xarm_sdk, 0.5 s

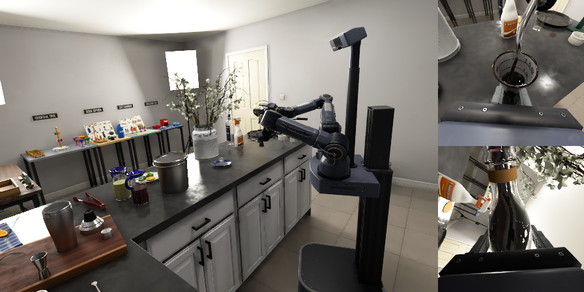R 528 -390 1264, 93 -35 12, 11 57 81, 79. L 518 -240 1047, 46 -64 -62, -81 -58 -1, 23. Base. Camera 188 1431 1466, 36 -90 -25, -93 -35 -8
right.set_servo_cartesian([527.6, -390.0, 1263.9, 81.6, 34.6, 64.7])
right.set_gripper_position(608)
left.set_servo_cartesian([518.4, -240.4, 1047.5, -179.5, -52.0, -54.9])
left.set_gripper_position(179)
base.move(0.0, 0.0, 0.0)

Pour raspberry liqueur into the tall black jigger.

right.set_servo_cartesian([527.5, -389.9, 1265.9, 81.2, 34.4, 64.5])
right.set_gripper_position(531)
left.set_servo_cartesian([518.3, -240.3, 1047.8, -179.5, -52.1, -54.9])
left.set_gripper_position(1)
base.move(0.1, 0.1, 0.0)
